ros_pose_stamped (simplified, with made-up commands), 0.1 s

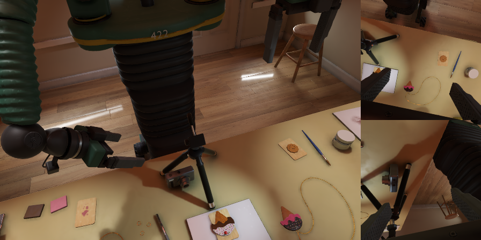R 492 -178 951, -30 61 -74, -90 -44 1, 110. L 526 248 1180, 0 0 -100, 0 100 0, 110. Camera 927 -114 1458, -69 15 -71, 27 96 -6
right_pose: {position: {x: 0.4915, y: -0.1782, z: 0.9513}, orientation: {x: -0.789, y: 0.495, z: 0.310, w: 0.191}}
right_gripper: {position: 0.1100}
left_pose: {position: {x: 0.5261, y: 0.2481, z: 1.1798}, orientation: {x: 0.000, y: -1.000, z: 0.000, w: 0.000}}
left_gripper: {position: 0.1100}

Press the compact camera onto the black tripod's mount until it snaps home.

right_pose: {position: {x: 0.5147, y: -0.1780, z: 0.9064}, orientation: {x: -0.703, y: 0.566, z: 0.336, w: 0.270}}
left_pose: {position: {x: 0.5256, y: 0.2478, z: 1.1800}, orientation: {x: 0.000, y: -1.000, z: 0.000, w: 0.000}}
